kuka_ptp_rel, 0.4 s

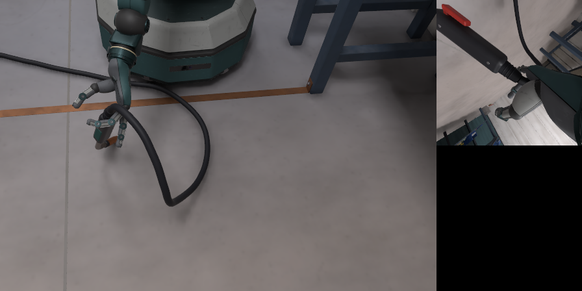R joints 25 37 113 -34 -106, 642 -307 366, 48 -86 -18, 73 51 -46, 70, tips 15 13 124, 25 136 105, 4 61 125. Torso joints 21. Base. Camera 1254 -224 1102, -54 20 -81, 22 97 10

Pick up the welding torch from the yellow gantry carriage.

PTP_REL {A1 0.32, A2 0.91, A3 0.64, A4 -1.76, A5 -0.34}
GRIP(69.4)
